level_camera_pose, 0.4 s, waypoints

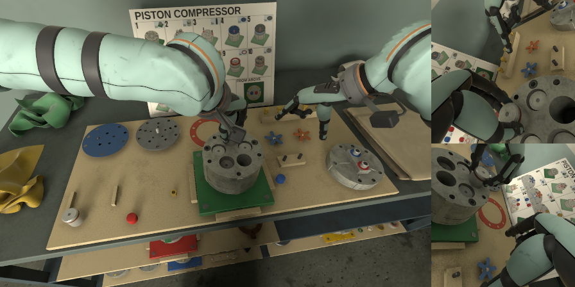R 181 307 296, 0 100 0, -81 0 58, 61, tips 13 -10 103, 13 89 104, 6 36 62. L 33 307 277, 0 100 0, -59 0 -81, 22, tips 14 -20 105, 18 -55 106, 4 -54 105. Base. Head -1 37. Camera 460, 0 78 63, 100 0 0
R545577324500600500419500558061t500500500i500500500m500500500 L508577319500600500441500419022t500500500i500500500m500500500 B500500500 E500500

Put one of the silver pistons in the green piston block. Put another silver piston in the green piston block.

Ri499500501 L508580319500600500441500419007t502479494i499516495m500506498
